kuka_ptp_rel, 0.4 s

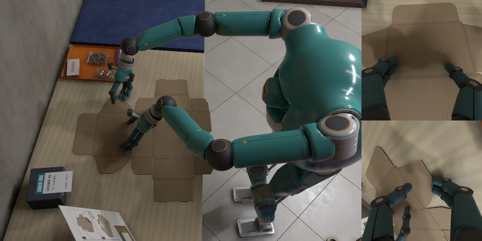R joints 89 38 -76 35 -70 58 -46, 710 -187 27, 26 36 -90, -53 -73 -44, 40, tips 0 -29 145, 12 28 146, -12 28 146. L joints 91 23 -82 67 -138 61 -18, 667 -14 21, 63 -3 -77, -11 -99 -5, 100, tips 0 58 146, 12 -57 147, -12 -61 146. Torso joints 451. Base. Camera 552 753 1171, -7 -58 -81, -100 5 4

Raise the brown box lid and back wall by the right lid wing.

R: PTP_REL {A1 0.23, A2 -0.91, A3 0.12, A4 -1.51, A5 0.12, A6 0.29, A7 -0.59}
R: GRIP(40.6)
L: PTP_REL {A1 0.00, A2 0.02, A3 0.01, A4 -0.07, A5 0.04, A6 -0.07, A7 -0.07}
L: GRIP(97.8)
